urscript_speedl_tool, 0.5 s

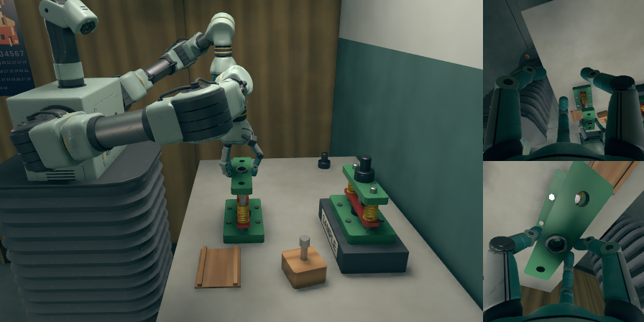R -22 396 886, 0 100 0, -100 0 3, 44, tips 0 -45 147, 14 18 142, -12 19 142. L -63 274 1225, 0 100 0, 96 0 29, 62, tips 0 39 146, 34 -19 146, -34 -20 147. Base. Camera 563, -1 38 92, 100 3 0

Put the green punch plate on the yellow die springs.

speedl(in_tool([0.000, 0.000, 0.008, -0.01, -0.01, -0.03]), a=5) # right
rq_move(202) # right
set_thumb([0.000, 0.001, -0.002]) # right
set_index([0.004, 0.000, 0.000]) # right
set_middle([-0.004, -0.002, 0.000]) # right
speedl(in_tool([0.000, -0.001, 0.000, 0.00, 0.00, 0.00]), a=5) # left
rq_move(143) # left
set_thumb([0.000, 0.000, 0.000]) # left
set_index([0.000, 0.000, 0.000]) # left
set_middle([0.000, 0.000, 0.000]) # left
set_base([0.000, 0.000, 0.000])
